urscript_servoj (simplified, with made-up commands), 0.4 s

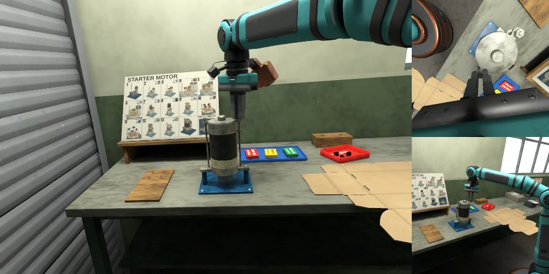R joints 1 4 85 0 91 65, 702 -8 236, 0 0 -100, 91 42 0, 11. Camera 61 352 385, 90 -35 -28, -38 -92 -8
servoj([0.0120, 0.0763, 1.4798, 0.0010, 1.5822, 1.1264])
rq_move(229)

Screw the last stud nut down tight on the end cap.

servoj([0.0123, 0.0779, 1.4786, -0.0011, 1.5840, 1.2470])
rq_move(255)
